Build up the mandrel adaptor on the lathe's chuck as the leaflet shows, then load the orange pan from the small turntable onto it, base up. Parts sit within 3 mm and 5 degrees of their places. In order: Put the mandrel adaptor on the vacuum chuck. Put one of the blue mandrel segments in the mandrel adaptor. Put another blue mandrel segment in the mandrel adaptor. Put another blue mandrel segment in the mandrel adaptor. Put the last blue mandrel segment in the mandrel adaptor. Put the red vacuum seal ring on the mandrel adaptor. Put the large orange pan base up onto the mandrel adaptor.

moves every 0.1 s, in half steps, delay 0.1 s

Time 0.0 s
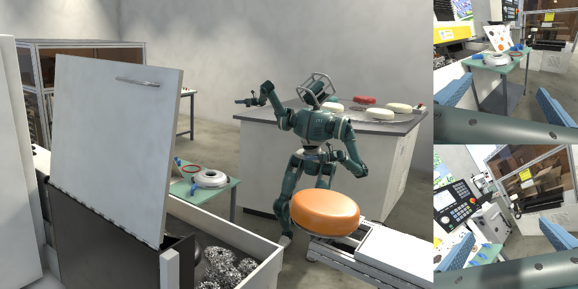C518 R544627925401508511513524596110e597585854 L650680751403515519522526594110e757712776

hold
R500496500 L500496500
R500484500e500484500 L500484500e500484500
R500468500e500466500 L500468500e500466500
R500452500e501456498 L500452500e501454498
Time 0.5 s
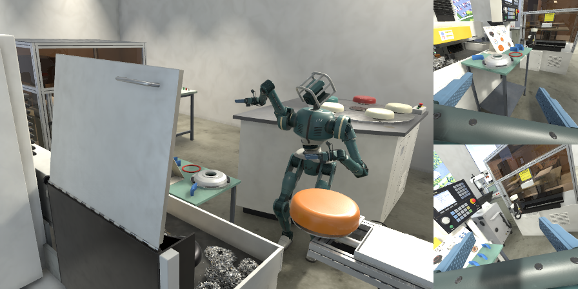C518 R544625925401508511513524596110e597584854 L650677751403515519523526594110e757711775

R500446500e506454495 L500446500e500454494
R500450500e503456497 L500450500e499454496
R500454500e501458498 L500456500e500458500
R500458500e500458500 L500458500e499458502
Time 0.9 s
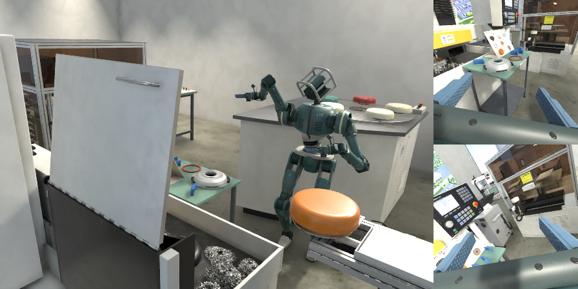C518 R544614925401508511513524596110e598574854 L650667751403515519523526594110e756701775

R500458500e499456502 L500458500e499458502
R500458500e499456502 L500458500e501456502
R500464500e497458503 L500464500e501458504
R500474500e494464507 L500474500e502464507
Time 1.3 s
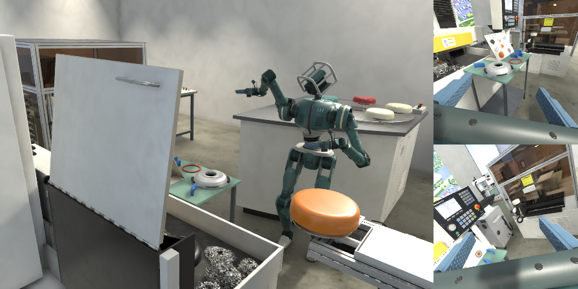C518 R544605925401508511513524596110e598565854 L650658751403515519522526594110e756692775

hold
hold
hold
hold
